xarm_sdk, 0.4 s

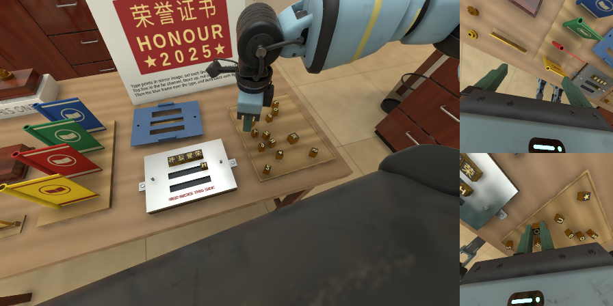R 474 -173 72, 1 -1 -100, 88 -48 1, 15. L 450 350 233, 0 0 -100, 20 -98 0, 110. Base. Head -20 58. Camera 202 -24 422, 49 -18 -85, -35 -94 0
right.set_servo_cartesian([473.5, -173.2, 72.2, 179.4, 0.2, 61.1])
right.set_gripper_position(118)
left.set_servo_cartesian([449.9, 350.0, 233.0, -179.8, -0.1, 11.6])
left.set_gripper_position(850)
base.move(0.0, 0.0, 0.0)
head.move(-20.3, 58.2)

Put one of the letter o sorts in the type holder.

right.set_servo_cartesian([436.3, -65.5, 72.2, 179.8, -0.1, 77.6])
right.set_gripper_position(81)
left.set_servo_cartesian([449.9, 349.9, 233.1, -179.8, -0.1, 11.6])
head.move(-20.2, 58.1)
